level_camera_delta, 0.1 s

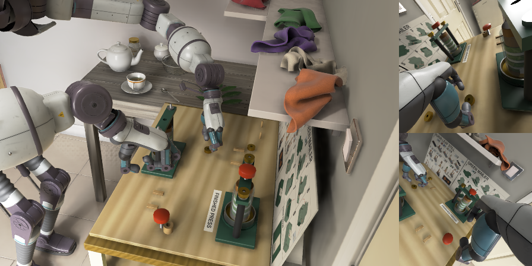R -89 610 672, 2 100 1, 99 -2 13, 29, tips 24 24 134, 25 92 135, 8 54 93. L 81 796 1036, 0 100 -2, -30 2 95, 22, tips 24 -29 133, 25 -88 135, 9 -55 93. Base. Camera 841, 3 58 81, 100 -6 0

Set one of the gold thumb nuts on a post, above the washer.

R500500500t500500500i500500500m500500500 L500506500500500500501t500500500i500500500m500500500 B500500500
